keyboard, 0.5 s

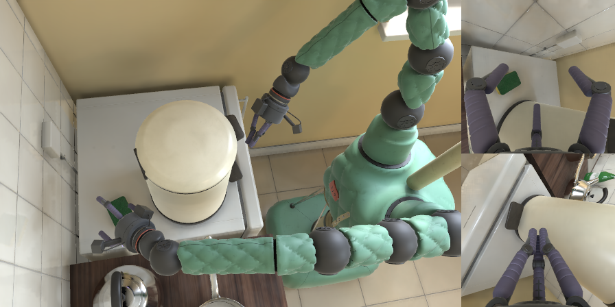R 149 1036 480, -41 71 -58, 5 -61 -79, 6. L -228 1003 252, -67 52 53, -36 -85 38, 102. Camera 1236, 8 92 39, 100 -8 0

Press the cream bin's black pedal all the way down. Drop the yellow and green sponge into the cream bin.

R> f43 z2 L> f43
